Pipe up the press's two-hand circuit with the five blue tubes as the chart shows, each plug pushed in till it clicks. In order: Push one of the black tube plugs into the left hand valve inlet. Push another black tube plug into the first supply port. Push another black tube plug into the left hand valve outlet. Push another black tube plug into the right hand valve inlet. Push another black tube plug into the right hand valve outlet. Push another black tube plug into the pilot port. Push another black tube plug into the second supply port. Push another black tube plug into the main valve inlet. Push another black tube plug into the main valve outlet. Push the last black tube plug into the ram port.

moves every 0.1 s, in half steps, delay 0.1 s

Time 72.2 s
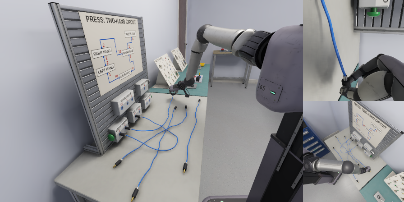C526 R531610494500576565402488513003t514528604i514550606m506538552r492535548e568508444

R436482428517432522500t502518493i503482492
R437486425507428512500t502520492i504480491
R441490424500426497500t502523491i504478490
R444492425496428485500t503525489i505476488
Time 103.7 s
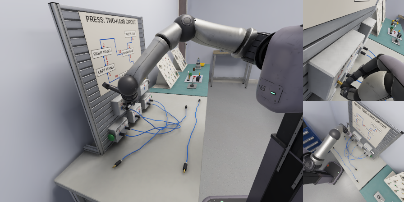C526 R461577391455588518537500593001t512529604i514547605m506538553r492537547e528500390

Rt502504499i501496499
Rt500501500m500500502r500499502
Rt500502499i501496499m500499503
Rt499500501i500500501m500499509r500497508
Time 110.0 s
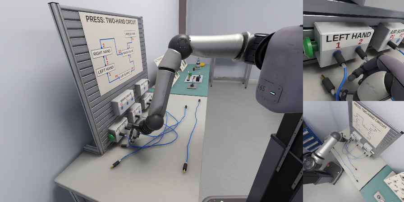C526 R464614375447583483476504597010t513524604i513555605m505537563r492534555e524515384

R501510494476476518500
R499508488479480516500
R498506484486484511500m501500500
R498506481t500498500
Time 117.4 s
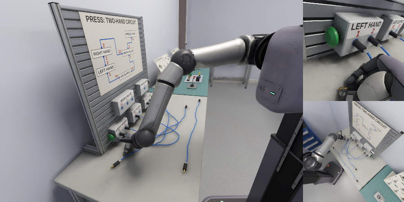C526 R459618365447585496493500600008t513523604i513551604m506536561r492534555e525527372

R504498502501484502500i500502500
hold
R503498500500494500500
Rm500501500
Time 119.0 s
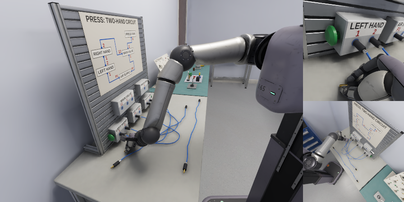C526 R461618366447584491483500599002t513530605i513552606m505537563r492534556e524524374

Rt500515495i502486495m500500497r500500497
Rt501519493i503482493
Rm500500497
Rt501517493m500500497r500500498
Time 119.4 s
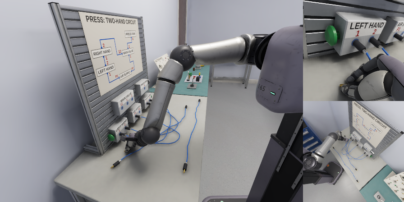C526 R461618366447584491483500599000t513532605i514550605m505537560r492534553e524524374

Rr500500498
Rm501500497r500500498
hold
Rm500500498r500500498
Rm500500498
hold
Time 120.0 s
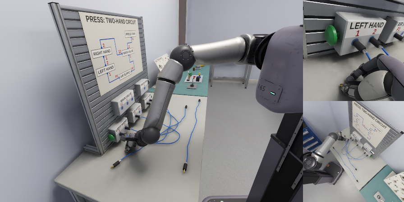C526 R461619366447584491483500599000t513533604i514550605m505537556r492534550e524524374

R501496494500498500500m500500498r500501498
R500492490500496500500
R502486476500488500500t501514495i502485495m500501498
R508482464500478500500t501507497i500493497m500501499r500501499
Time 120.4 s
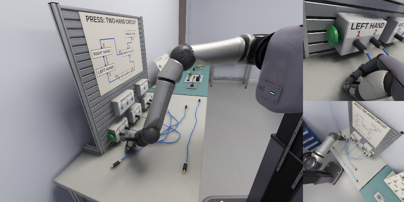C526 R461618365447584490482500598000t513539602i515544603m505537553r492535548e524523374

R519480448500468500500t501503499i499497499
R528484437500462500500t500496502i498503502m500499507r500499505
R537488433500458500500t501499502i500500502m500499510r500498508
R532494449500468500500i500498501
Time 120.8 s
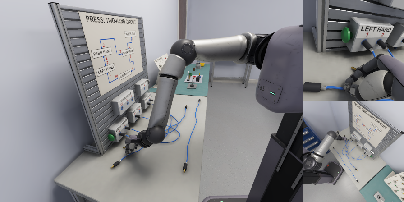C526 R464615356450584480464500593000t511536604i514547605m505537556r492534550e525519372

Ri501495499r500500504e502490486
Rt501507498i501492497m500500501r500501501
Rt502514495i503486495m500500497r500500498
Rt501505498i501495499
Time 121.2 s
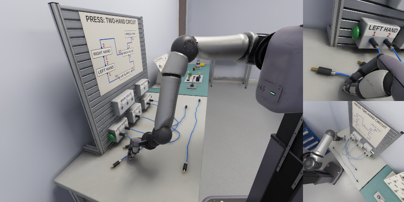C526 R467615351452584475454500589000t512536605i514544605m505537562r492534555e525516370

Rr500500497
R504492499i499496498m500500498
R514472502500498500500t501499499i500500499m500499500r500501500
R533452511502494499500t501492500i499508500m500500502r500500502
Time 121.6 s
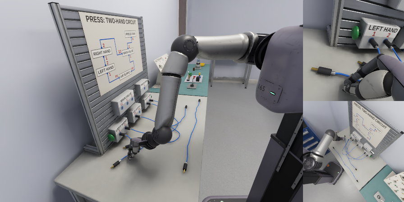C526 R467614351452584475454500589000t512535604i515544606m505537559r492534552e525516369

R570442530502488496500t500488500i498512500m500500504r500500503
R607446550505482494500t500489500i498511500
R630460571507478492500i498506500
R635476584506474491500i499502500
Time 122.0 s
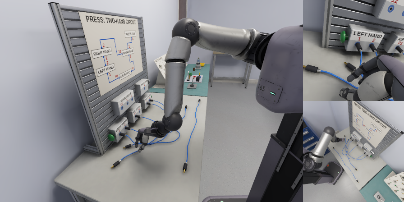C526 R479606356456586473447500585009t512525604i513555605m505537562r492534555e527504374

R627490600506474491500
R614502610506474491500
R589510606504480492500
R564516592504484495500
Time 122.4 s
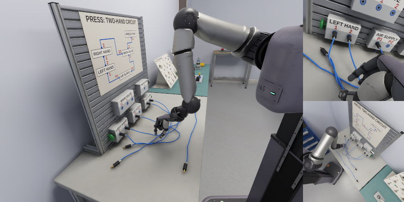C526 R500604373465589470435499576011t512523604i513556605m505537563r492534555e529496385

R534522567502490496500
R513524540503494498500
R502518519
hold
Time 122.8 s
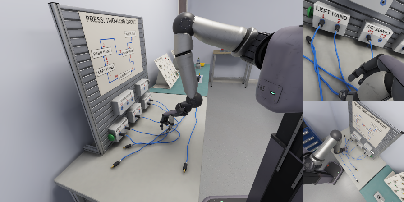C526 R506608384468590469431500572011t512523604i513556605m505537563r492534555e530498395

hold
R502498499
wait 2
R501506494
R500518493
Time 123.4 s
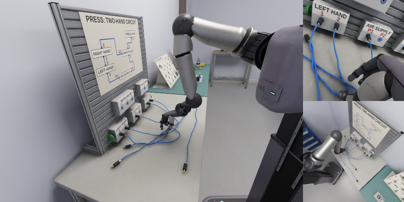C526 R506609385469590470430500572011t512523604i513556605m505537563r492534555e530499395

R499530488
R495536486
R492536486
R492534486
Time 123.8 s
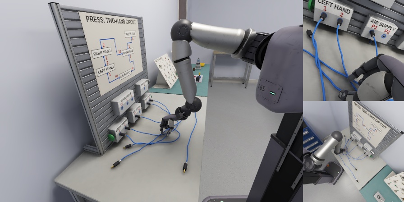C526 R506614383469590470430500572011t512523604i513556605m505537563r492534555e528503394

R493526488
R494518492
R496510495
hold
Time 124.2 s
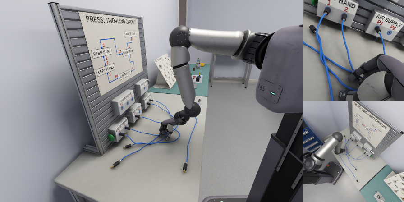C526 R504618382468590470431500572011t512523604i513556605m505537563r492534555e526508392

hold
Ri500499500
Rt500504501i500495500
hold
Rt500504500i500494500
Rt500506500i501494500
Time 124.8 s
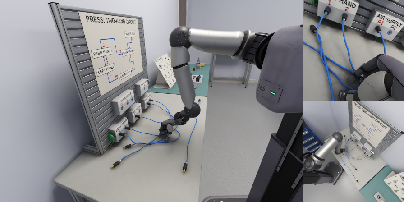C526 R504618381469590470430500572008t513524605i513552606m505537563r492534555e526509392

Rt500507500i501494500
Ri501494500
Rt499507499i501494499
Rt499507499i501494498
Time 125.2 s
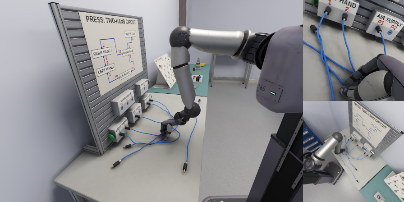C526 R504618381469590470430500572000t514530605i514546606m505537563r492534555e526509392

Rt499507499i501494498
Ri500497499
Rt499507499
Rt498507499
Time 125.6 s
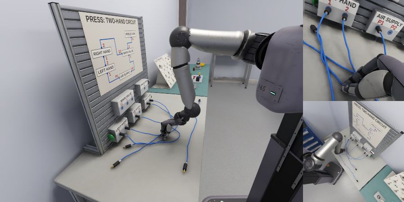C526 R504618381469590470430500572000t514534605i514542605m505537563r492534555e526509392

Rt499507499
Ri501496499
Rt499508498
Rt500512496i502491497m500500498r500500499
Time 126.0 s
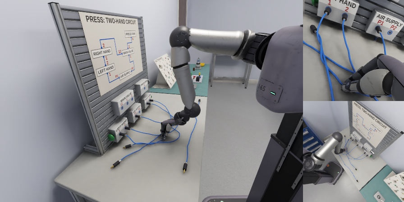C526 R504618381468590470430500572000t514535606i514544606m505537563r492534555e526509392

Rt500517494i502486494m500500497r500500497
Rt500517494i502486494
Rm500500497
Rm500500497r500500498
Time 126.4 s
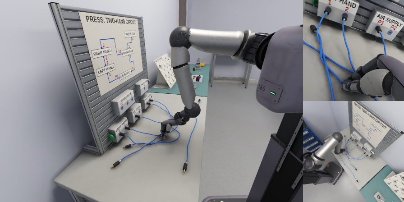C526 R504618381468590470430500572000t513536606i516543606m505537560r492534553e526509392

R503502500r500500498
R505502504m500500497r500500498
R512502509500504500500r500500498
R521502514500516500500m500500498r500500498
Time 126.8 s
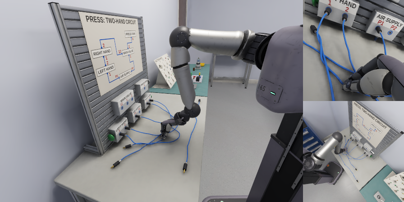C526 R504618381468590470430500572000t513536605i514543606m505537557r492534551e526509392

R528502517499530498500m500500498r500501498
R533502518500540497500m500500498r500501498
R539502519502542499500m500500498
R544502515502542499500m500501498r500501499
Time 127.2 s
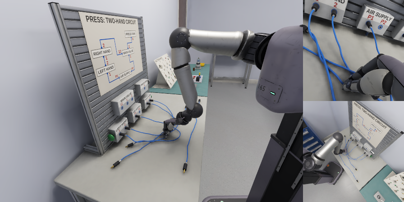C526 R507618384465590474441500581000t513537605i514544606m505537554r492535548e526510393

R545502514500542500500
R546502511500540500500r500501499
R544502509500534500500
R539502506502526499500
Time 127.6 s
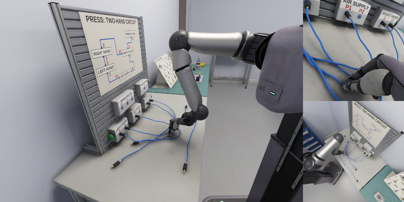C526 R514618387459590483462500592000t513537605i514544606m505538553r492536547e526512394

R530502503500516497500
hold
hold
R506502501500502500500
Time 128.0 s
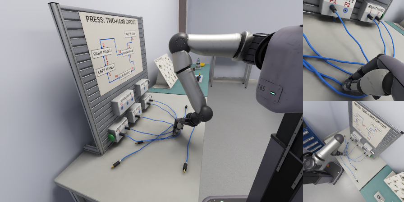C526 R519618388458590488472500596000t513537605i514544606m505538553r492536547e526514394

hold
R504502499
R504500499
R502492499t501511496i502490496m500499501r500499501
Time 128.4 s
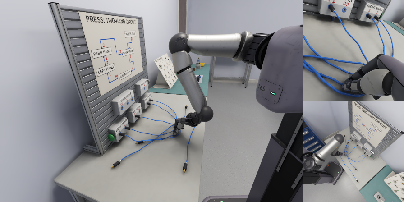C526 R519618388458590488473500596000t513537605i514544606m505538553r492536547e526514395

R500482497t500499499i500500499m500497504r500499504
R487462492500502500500t500489499i498509500m500499508r500498508
R474446485500506500500t501488499i498511500m500498507
R451440474500510500500i498509500m500500505
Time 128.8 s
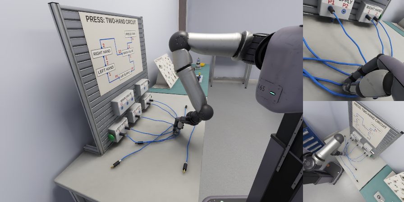C526 R519616388458590489473500596000t512534605i514546605m505536557r492535550e526512395

R431442467500512500500t500494500r500500502
R417456465500512500500m500501501
R415470466500510500500m500501501
R429486475
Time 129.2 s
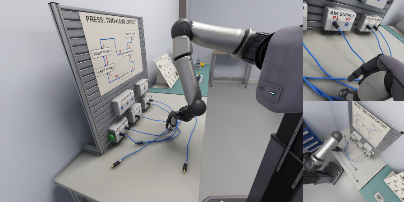C526 R509607383457590491480500598008t513524604i513554605m505536562r492534555e529502394

R448496487500504500500
R468500494
R482502499
hold
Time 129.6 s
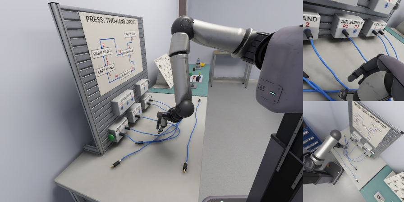C526 R498605381457590493483500598009t513524605i513555605m506537562r492534555e528501392

hold
hold
hold
R493514490500504500500
R485526484500506500500
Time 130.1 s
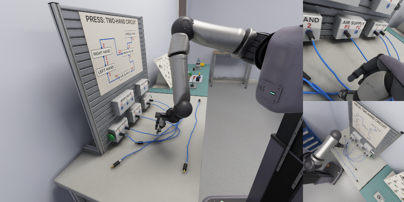C526 R497605381457590493483500598009t513524605i513555605m506537562r492534555e528501392

R479536478500508500500
R479540478500508500500
R480540483
R482538489
